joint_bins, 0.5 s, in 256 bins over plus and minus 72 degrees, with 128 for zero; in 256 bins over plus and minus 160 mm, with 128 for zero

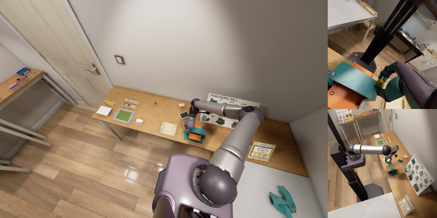R joints 25 91 54 79 -53 79 -137, 438 72 942, 0 0 -100, -100 4 0, 20, tips 15 29 124, 23 64 125, 6 64 125, -10 43 56, -22 42 51. Torso joints 943. Base. Camera 11 173 1817, 53 16 -83, 28 -96 0

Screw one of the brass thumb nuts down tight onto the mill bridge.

131 128 128 128 131 125 134 12 130 140 122 127 122 126 128 123 126 128 128 128 128 128 128 128 128 128 128
